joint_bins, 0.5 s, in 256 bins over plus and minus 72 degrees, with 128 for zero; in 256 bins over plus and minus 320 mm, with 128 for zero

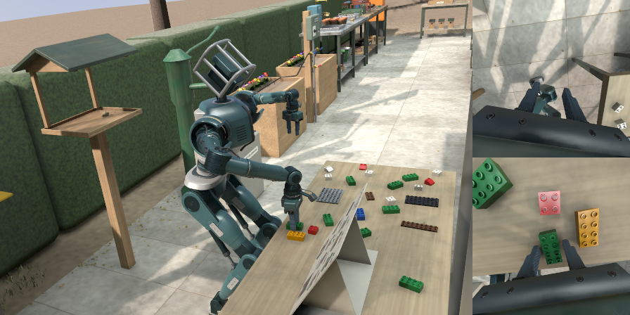R joints 100 61 -122 106 -92 66 -137, 427 -318 22, 1 0 -100, 1 -100 0, 44. L joints 114 114 -106 135 -92 102 -92, 232 426 133, -1 0 -100, 91 -42 -1, 45. Torso joints 298. Base. Camera 835 -1719 917, -38 85 -38, 92 37 -10

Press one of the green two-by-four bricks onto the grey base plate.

128 128 128 128 128 128 128 1 128 128 128 128 128 128 128 104 128 128 128 128
